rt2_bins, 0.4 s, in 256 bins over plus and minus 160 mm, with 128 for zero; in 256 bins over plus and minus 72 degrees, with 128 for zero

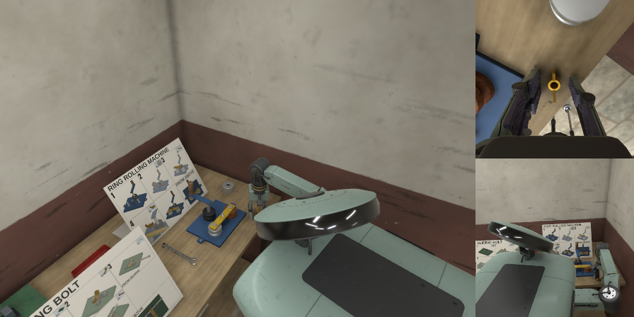R 551 -344 870, 0 0 -100, -73 -68 0, 44. Base. Camera -46 448 1843, 55 -61 -57, -74 -67 0

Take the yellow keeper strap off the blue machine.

0 129 129 163 128 128 127 160 128 128 128
